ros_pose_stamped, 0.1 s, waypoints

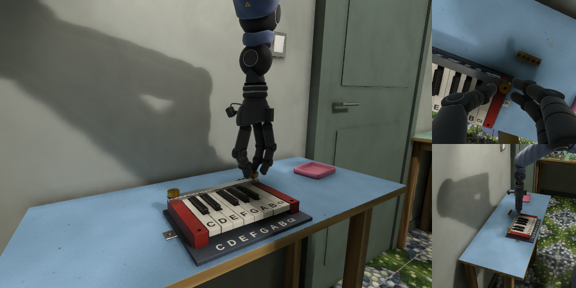R 334 -727 873, 0 0 -100, -89 -45 0, 28, tips 0 -26 177, 15 25 178, -15 25 178. Base. Camera 608 -241 1047, -33 -92 -20, -94 34 -1
pose: {position: {x: 0.3339, y: -0.7273, z: 0.8735}, orientation: {x: 0.851, y: -0.525, z: 0.000, w: 0.002}}
gripper: {position: 0.0277}
thumb: {thumb_x: 0.0000, thumb_y: -0.0256, thumb_z: 0.1765}
index: {index_x: 0.0152, index_y: 0.0245, index_z: 0.1779}
middle: {middle_x: -0.0152, middle_y: 0.0246, middle_z: 0.1782}
base: {forward: 0.0000, left: 0.0000, turn_left: 0.000}

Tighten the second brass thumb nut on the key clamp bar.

pose: {position: {x: 0.3334, y: -0.7270, z: 0.8724}, orientation: {x: 0.967, y: -0.255, z: 0.000, w: 0.001}}
thumb: {thumb_x: 0.0000, thumb_y: -0.0250, thumb_z: 0.1765}
index: {index_x: 0.0152, index_y: 0.0250, index_z: 0.1779}
middle: {middle_x: -0.0152, middle_y: 0.0244, middle_z: 0.1782}
